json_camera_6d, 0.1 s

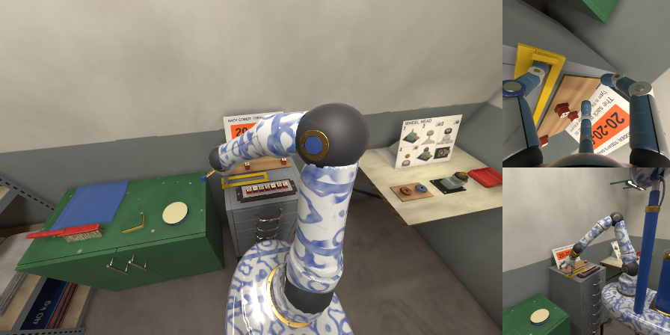R -118 -4 747, -12 9 99, -14 -99 7, 75, tips 0 -70 147, 29 17 146, -29 17 147. Base. Head -10 48. Camera 604, 0 -67 -74
{"arm": {"position": [-0.118, -0.004, 0.747], "rotation": [-0.983, 0.132, -0.126, -0.141, -0.987, 0.072], "gripper": 0.075, "thumb": [0.000, -0.070, 0.147], "index": [0.029, 0.017, 0.146], "middle": [-0.029, 0.017, 0.147]}, "base": [0.000, 0.000, 0.000], "head": [-0.180, 0.830]}

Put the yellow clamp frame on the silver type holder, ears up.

{"arm": {"position": [-0.148, 0.000, 0.743], "rotation": [-0.983, 0.131, -0.129, -0.141, -0.988, 0.070], "gripper": 0.075, "thumb": [0.000, -0.071, 0.147], "index": [0.029, 0.017, 0.147], "middle": [-0.029, 0.017, 0.147]}, "base": [0.000, 0.000, 0.000], "head": [-0.180, 0.829]}
